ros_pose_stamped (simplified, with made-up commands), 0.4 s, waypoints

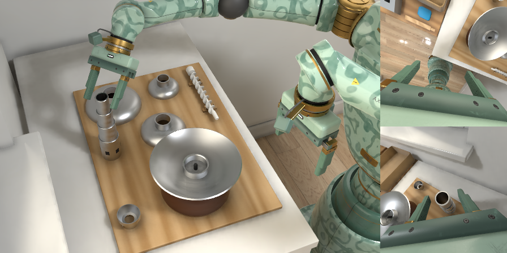R 738 -387 219, 62 40 -68, 53 -85 -1, 67. L 487 38 314, 0 0 -100, 0 -100 0, 110. Base. Camera 992 452 1045, -35 -58 -74, -86 51 0
right_pose: {position: {x: 0.7377, y: -0.3865, z: 0.2187}, orientation: {x: -0.882, y: -0.249, z: -0.382, w: 0.116}}
right_gripper: {position: 0.0667}
left_pose: {position: {x: 0.4866, y: 0.0382, z: 0.3139}, orientation: {x: -1.000, y: 0.000, z: 0.000, w: 0.000}}
left_gripper: {position: 0.1100}
base: {forward: 0.0000, left: 0.0000, turn_left: 0.000}

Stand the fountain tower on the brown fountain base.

right_pose: {position: {x: 0.7383, y: -0.3860, z: 0.2145}, orientation: {x: -0.882, y: -0.249, z: -0.382, w: 0.116}}
left_pose: {position: {x: 0.4865, y: 0.0383, z: 0.3133}, orientation: {x: -1.000, y: 0.000, z: 0.000, w: 0.000}}
